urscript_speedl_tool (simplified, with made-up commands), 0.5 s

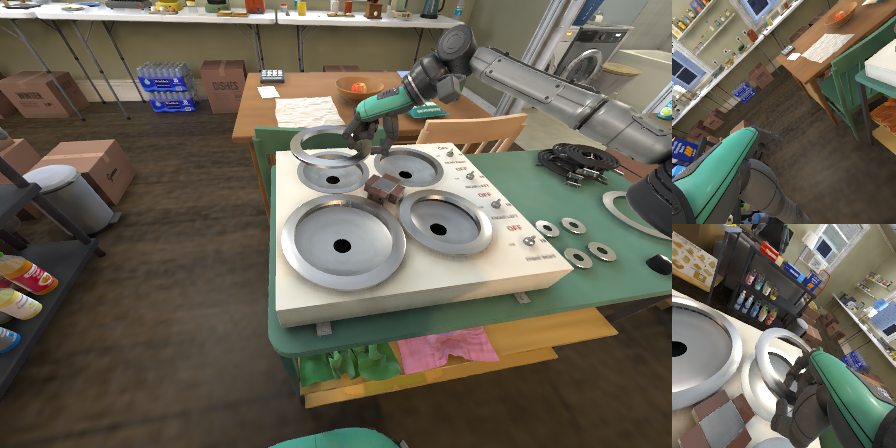R 71 269 460, -11 99 1, -98 -11 17, 7, tips 18 31 106, 18 61 108, 6 45 63, -11 43 56, -22 42 51. L -444 169 254, 0 100 0, 17 0 -99, 96, tips 15 12 123, 21 -106 124, 4 -106 125, -13 -107 122, -28 -104 102. Base. Head -10 33. Camera 1194, 3 73 68, 100 -4 0

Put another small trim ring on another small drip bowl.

right: speedl(in_tool([-0.012, -0.027, 0.096, 0.12, 0.00, 0.00]), a=5)
right: rq_move(255)
right: set_thumb([0.000, -0.002, 0.001])
right: set_index([0.000, 0.003, 0.000])
right: set_middle([0.000, 0.000, 0.000])
right: set_ring([0.000, 0.000, 0.000])
right: set_little([0.000, 0.000, 0.000])
left: speedl(in_tool([0.000, 0.000, 0.000, 0.00, 0.00, 0.00]), a=5)
left: rq_move(0)
left: set_thumb([0.000, 0.000, 0.000])
left: set_index([0.000, 0.000, 0.000])
left: set_middle([0.000, 0.000, 0.000])
left: set_ring([0.000, 0.000, 0.000])
left: set_little([0.000, 0.000, 0.000])
set_base([0.000, 0.001, 0.001])
set_head([0.00, 0.00])
